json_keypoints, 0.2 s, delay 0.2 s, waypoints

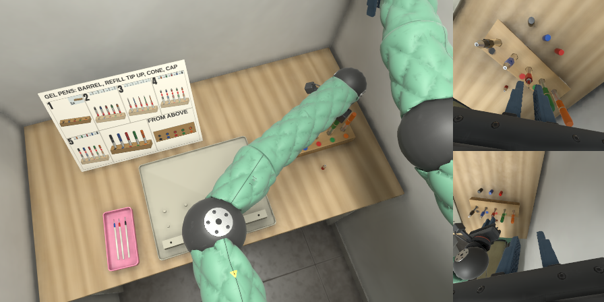R 993 -385 413, -30 -8 -95, 28 -96 -1, 30. L 844 -235 147, 0 0 -100, 41 -91 0, 18. Base. Camera 534 220 1068, 34 -14 -93, -38 -92 0
{"right": {"points": [1029.1, -375.5, 527.3, 986.4, -361.5, 413.2, 1000.3, -409.1, 413.0]}, "left": {"points": [843.4, -235.1, 267.0, 851.6, -252.2, 147.0, 836.0, -217.4, 147.0]}, "base": [0.0, 0.0, 0.000]}

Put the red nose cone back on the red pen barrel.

{"right": {"points": [1029.0, -374.9, 527.6, 986.4, -360.9, 413.6, 1000.3, -408.5, 413.3]}, "left": {"points": [814.8, -234.0, 286.8, 826.4, -254.0, 166.7, 803.9, -213.3, 166.8]}, "base": [0.0, 0.0, 0.001]}
